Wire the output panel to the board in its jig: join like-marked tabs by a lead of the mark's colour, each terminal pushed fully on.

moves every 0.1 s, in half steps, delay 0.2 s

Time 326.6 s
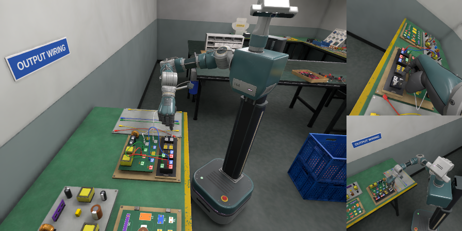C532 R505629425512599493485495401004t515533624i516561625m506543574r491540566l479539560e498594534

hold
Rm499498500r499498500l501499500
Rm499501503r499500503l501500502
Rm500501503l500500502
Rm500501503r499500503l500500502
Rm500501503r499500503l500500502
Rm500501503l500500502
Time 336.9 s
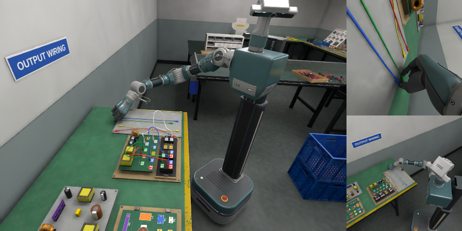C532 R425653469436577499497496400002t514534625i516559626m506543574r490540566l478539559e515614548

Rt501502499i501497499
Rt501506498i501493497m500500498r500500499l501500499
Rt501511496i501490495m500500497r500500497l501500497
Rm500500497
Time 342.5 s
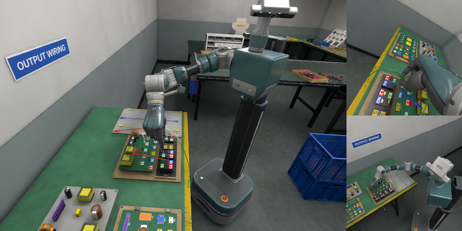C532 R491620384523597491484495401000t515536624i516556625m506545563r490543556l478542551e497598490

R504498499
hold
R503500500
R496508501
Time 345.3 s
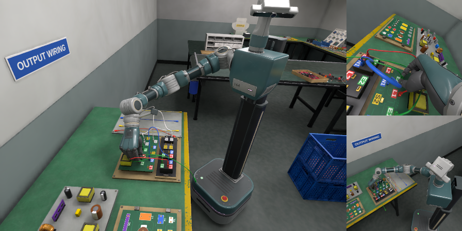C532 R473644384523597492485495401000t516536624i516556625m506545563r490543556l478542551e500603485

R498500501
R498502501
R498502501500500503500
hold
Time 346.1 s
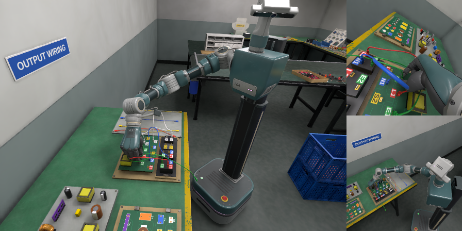C532 R472644384517598492485494401000t516536624i516556625m506545563r490543556l478542551e500603486

R496502501t500516494i503484494
R496502501
R496504501
hold
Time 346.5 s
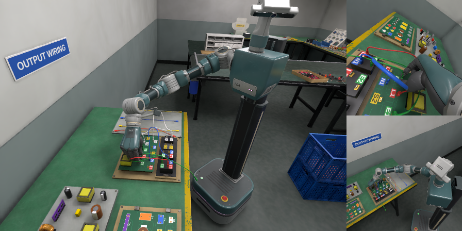C532 R472644384517598492485495401000t517536624i517556625m506545563r490543556l478542551e500603486

R498504501
hold
hold
hold
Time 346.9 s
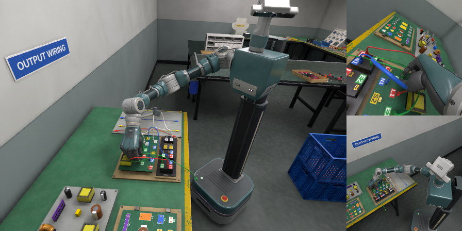C532 R472644384517598492485494401000t517535624i517555625m506545563r490543556l478542551e500603486

R496504501t500519493i502482492
Rt501524491i503478490
R496506501t501525490i504477489
R496508501
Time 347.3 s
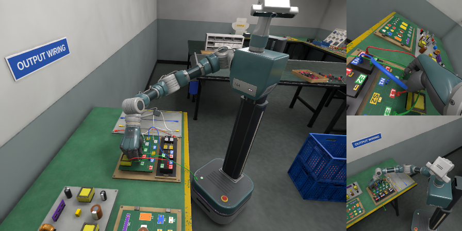C532 R472644384517598492485494401000t517535624i516555625m506545563r490543556l478542551e500603485

R497512502
R498514501
hold
hold
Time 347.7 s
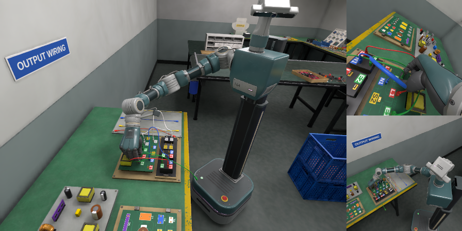C532 R471645384517598492485494401000t517536624i518555625m506545563r490543556l478542551e500603485

hold
hold
hold
R497512502
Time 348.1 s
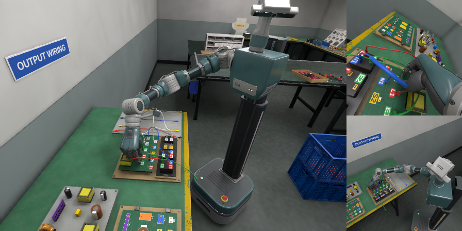C532 R471645384517598492485494401000t517535624i518555625m506545563r490543556l478542551e500603485

R497514502t501528488i503475487
R497518502i503474487
R497520502
hold
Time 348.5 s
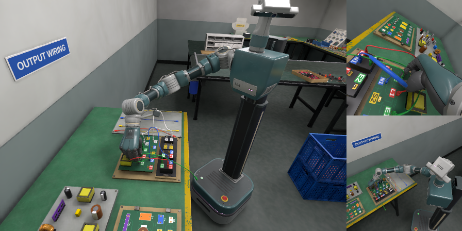C532 R471645384517598492485494401000t517535624i517554625m506545563r490543556l478542551e501604485

hold
hold
R497520502
R497522502t502531486i506472485
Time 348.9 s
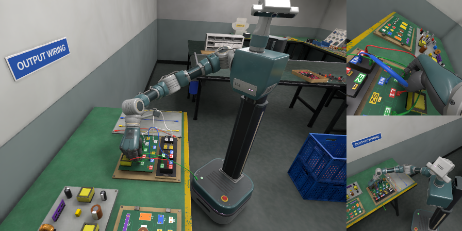C532 R471645384517598491485494401000t517535624i517554625m506545563r490543556l478542551e501604485

R497524502t502532485
R497524502503502500500
hold
hold
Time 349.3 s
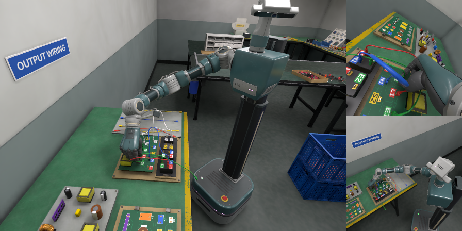C532 R471645384517598491485494401000t517535624i516554625m506545563r490543556l478542551e501604485

R497526502t502534484i506469483
Rt503536482i507468481
R497528502
R497528502i507467481
R497528502
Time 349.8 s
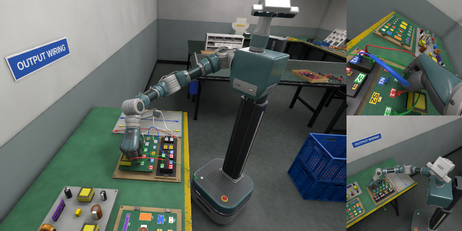C532 R471645384517598491485494401000t517536624i517554625m506545563r490543556l478542551e501604485

hold
hold
R500510500
R503498500t501530486i505473485m500500501r500500501l500499501
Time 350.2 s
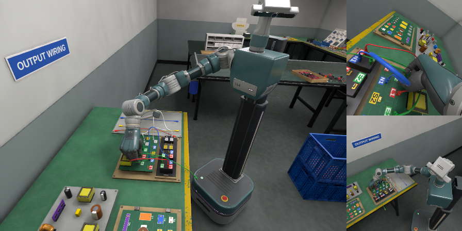C532 R471646384517598491485494401000t518535624i516554625m506545563r490543556l478542551e501604485

R503496500t499515495i502489495m500499505r500497503l501499503
Rt498501499i499503499m500499510r500497506l501498507
Rt498498500i499506500r500499508l501499505
R502498499i499506501r500500506
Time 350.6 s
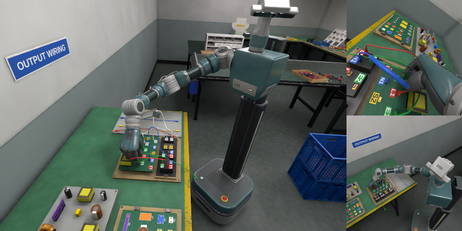C532 R471646384517598493485495401000t517535625i517555625m506544566r490541558l478541553e500604485

Rt498499500i499505501m500500503l500500502
Ri500501501m500500503r500500502
R503496500t498500500l500500502
R505484504501500507500i500499500m499501501r500500501
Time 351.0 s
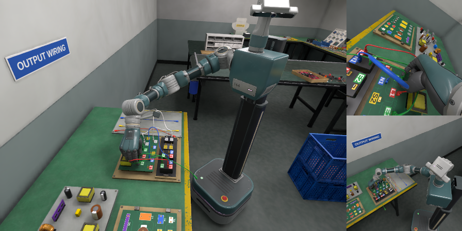C532 R471646384517598492485495401005t516532625i515561626m507543574r490540565l478540558e500604485

R505472506501500512500
R505476506502500509500t499501499l501499501
Rt500501500m500500499
hold
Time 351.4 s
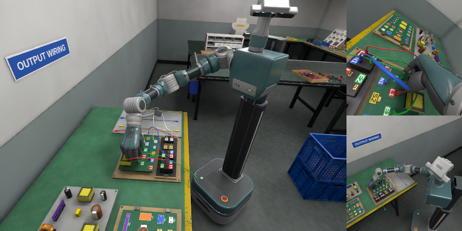C532 R471642385512599493485495401004t514533625i516560626m506544575r490540566l478540559e499603488

Rt501500500
hold
Rt500504500i500496500
R504502499i501494500
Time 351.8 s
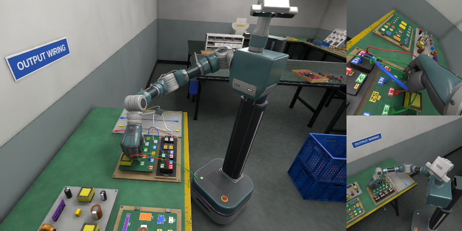C532 R471642385512599493485495401003t515534624i516560626m506544574r490540567l479539560e499602488

R505506496498500501500t500504500i501494500
Rt500505500
Rt500505500i500499499
Rt501504499i501494498r500500499
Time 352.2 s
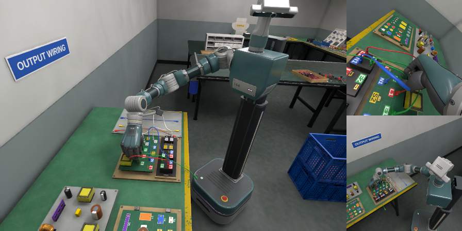C532 R472642384511599492485494401000t515537625i516555626m506544574r490540567l479539560e500603487

Rt501509497i502488497m500500497r500500497l500500498
R504504499t501512496i502485496
R504506502i502486495m500500497r500500497l501500497
R504510502i502485495m500500497r500500497l501501497
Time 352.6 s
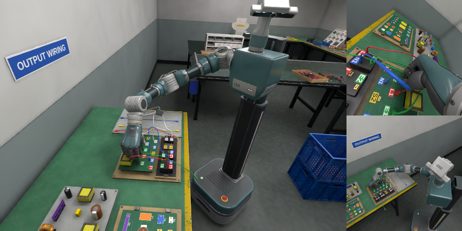C532 R472642384511599492485494401000t514539625i516554626m506544572r490540564l479539558e500603487

R502512503t502513496m500500497r500500497
R502516503502500499500m501500497r500500497l500500498
R502520503m501500497r500500497l500500498
R502522503
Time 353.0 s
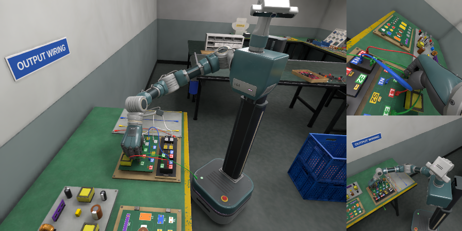C532 R472643384511599492485494401000t514538625i516553626m506544568r490540561l479540555e500603487

R502526503m500500497r500501497l500501498
hold
R504526505m500500497l500501498
hold
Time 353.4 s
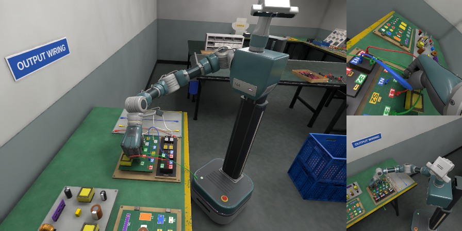C532 R472643384511599491485493401000t514538625i516553626m507544565r490540558l479540553e500603487

Rm500501498r500501499l500501499
hold
R502520503t502513496i502487496m500501500
R504504502t502507498i501494498m500499504r500499502l500499501
